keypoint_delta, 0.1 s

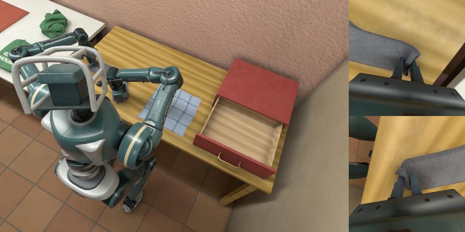R -245 986 673, -1 100 3, -21 -4 98, 18. L -444 986 926, 4 100 -2, -93 5 36, 18. Base. Camera 1801, 5 86 50, 100 -6 0

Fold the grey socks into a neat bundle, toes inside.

R499503504500500505502500494 L504504499505500496494500500 B500500500
